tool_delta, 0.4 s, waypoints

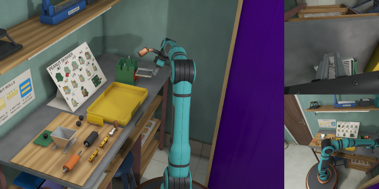R 115 1067 1951, -34 94 7, -20 0 -98, 13. Base. Camera 1146, 1 54 84, 100 -2 0

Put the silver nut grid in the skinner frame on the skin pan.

R489500504500500501487 B501500500
